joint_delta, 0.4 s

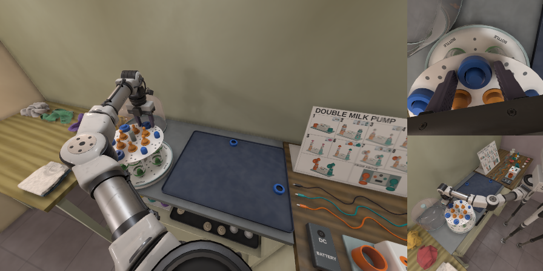R joints -51 98 88 54 -95 -96 5, 852 265 177, 0 0 -100, -15 -99 0, 55. Torso joints 688. Base. Camera 254 -2 627, 75 -2 -66, -3 -100 0

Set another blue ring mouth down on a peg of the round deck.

R510531503493473484494500 T499 B500500500
